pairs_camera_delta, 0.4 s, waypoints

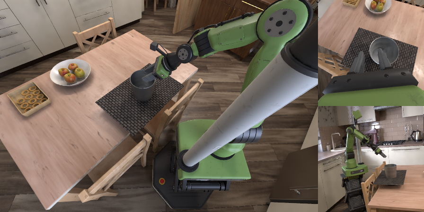R -56 -143 659, -71 21 68, 18 -87 46, 40. Camera 1524, 8 -54 -84

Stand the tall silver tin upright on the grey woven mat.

done
